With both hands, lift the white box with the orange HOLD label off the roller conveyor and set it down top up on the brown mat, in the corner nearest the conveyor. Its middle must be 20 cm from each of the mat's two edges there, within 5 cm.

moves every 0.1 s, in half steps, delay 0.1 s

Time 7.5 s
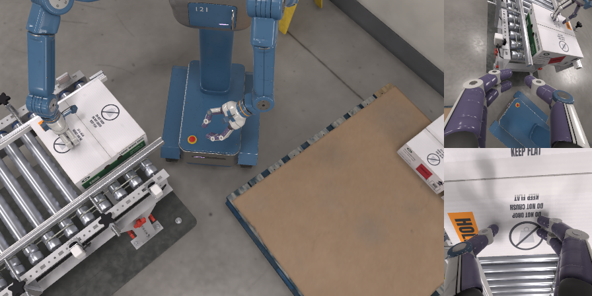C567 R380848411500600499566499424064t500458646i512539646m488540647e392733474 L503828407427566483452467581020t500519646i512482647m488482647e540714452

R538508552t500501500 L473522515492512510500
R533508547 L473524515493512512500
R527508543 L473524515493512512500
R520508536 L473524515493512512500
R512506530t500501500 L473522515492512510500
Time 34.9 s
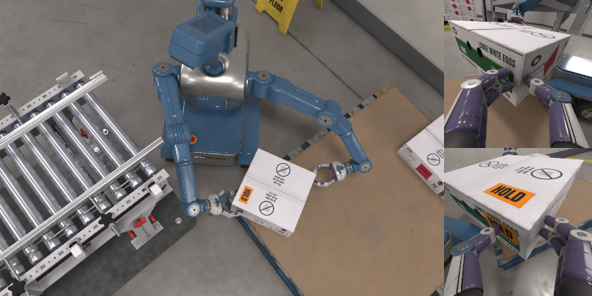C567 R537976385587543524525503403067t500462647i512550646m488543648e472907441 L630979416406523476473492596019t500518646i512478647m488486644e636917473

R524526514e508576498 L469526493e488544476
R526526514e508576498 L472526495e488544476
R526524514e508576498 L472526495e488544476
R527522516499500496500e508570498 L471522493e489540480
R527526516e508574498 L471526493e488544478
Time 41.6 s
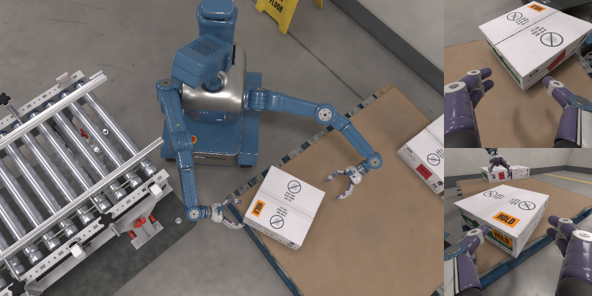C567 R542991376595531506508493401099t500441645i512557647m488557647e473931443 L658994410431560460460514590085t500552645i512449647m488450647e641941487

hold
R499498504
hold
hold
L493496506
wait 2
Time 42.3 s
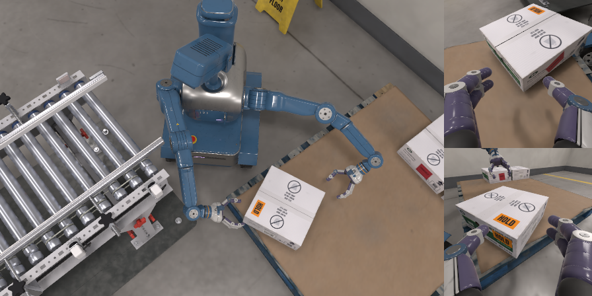C567 R541990376595531506509493401099t500441645i512557647m488557647e473930443 L658993410431560460460514590085t500552645i512449647m488450647e641940488

hold
hold
hold
hold
hold
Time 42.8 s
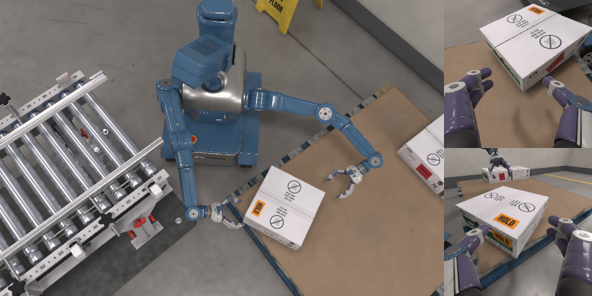C567 R541990376595531506509493401099t500441645i512557647m488557647e473930443 L658993410431560460460514590085t500552645i512449647m488450647e641940488

hold
hold
hold
hold
hold
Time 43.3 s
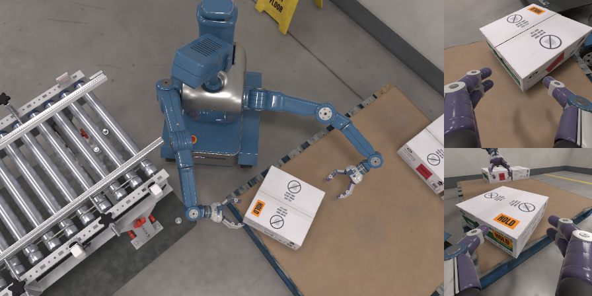C567 R541990376595531506509493401099t500441645i512557647m488557647e473930443 L658993410431560460460514590085t500552645i512449647m488450647e641940488

done
